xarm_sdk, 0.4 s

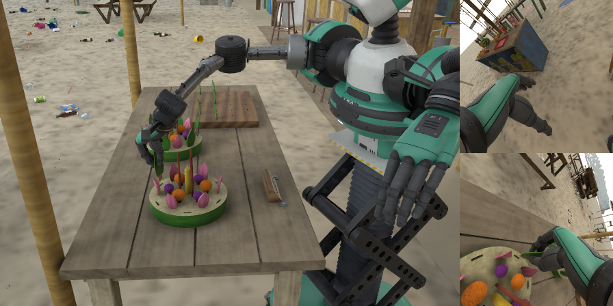R 590 -226 85, -25 -11 -96, 64 -77 -8, 3, tips 15 37 125, 24 54 125, 6 56 125, -10 41 59, -22 41 54. L 349 401 281, -1 0 -100, -94 -34 0, 96, tips 15 12 123, 21 -106 124, 4 -106 125, -13 -107 122, -28 -104 102. Base. Camera 797 757 612, -36 -82 -45, -91 40 0
right.set_servo_cartesian([590.3, -226.0, 85.5, -175.4, 15.0, 40.9])
right.set_gripper_position(26)
right.move_thumb(15.0, 37.3, 124.7)
right.move_index(24.2, 54.3, 125.4)
right.move_middle(5.8, 56.2, 125.0)
right.move_ring(-9.9, 41.2, 59.4)
right.move_little(-21.8, 41.0, 53.9)
left.set_servo_cartesian([349.4, 400.5, 280.9, 179.8, 0.3, -69.8])
left.set_gripper_position(850)
left.move_thumb(15.1, 12.0, 123.1)
left.move_index(21.1, -105.7, 124.2)
left.move_middle(4.0, -106.2, 125.3)
left.move_ring(-12.5, -106.9, 121.5)
left.move_little(-28.1, -104.4, 102.2)
base.move(0.0, 0.0, 0.0)

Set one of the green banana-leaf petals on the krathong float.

right.set_servo_cartesian([591.1, -220.2, 86.0, -174.8, 13.9, 38.2])
right.set_gripper_position(0)
right.move_thumb(15.3, 43.6, 122.3)
right.move_index(22.8, 51.2, 123.9)
right.move_middle(5.7, 53.9, 123.9)
right.move_ring(-9.9, 41.3, 59.2)
right.move_little(-21.1, 40.2, 54.7)
left.set_servo_cartesian([349.3, 400.4, 280.9, 179.8, 0.3, -69.8])
base.move(0.0, 0.1, 0.0)
